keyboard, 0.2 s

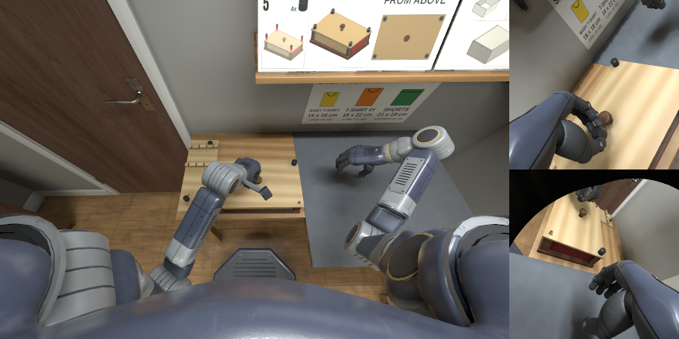R 336 576 317, 0 100 0, -92 0 38, 42, tips 15 18 124, 21 75 126, 4 76 126, -13 76 122, -27 78 110. L -12 580 284, 0 100 0, -44 0 -90, 14, tips 16 -31 124, 24 -60 125, 6 -60 125, -10 -43 56, -22 -42 51. Base. Head 0 60. Camera 724, 0 87 50, 100 0 0

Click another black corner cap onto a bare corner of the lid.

R> x1 L> d20 f1 s6 e1 x14 thumb 0 -1 -1
